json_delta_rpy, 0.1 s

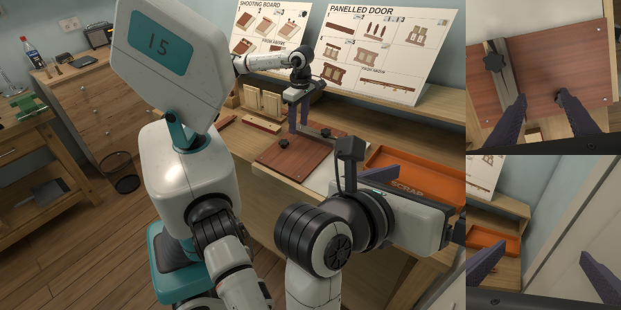R 375 -405 1238, 95 13 -29, 22 -92 33, 128. L 474 138 982, -1 0 -100, -92 -39 1, 58. Base. Camera 31 -559 1562, 19 74 -65, 93 -35 -13

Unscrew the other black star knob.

{"left": {"position": {"x": 11.6, "y": -3.5, "z": 0.9}, "rotation": {"roll": -0.2, "pitch": -0.1, "yaw": -12.2}}}
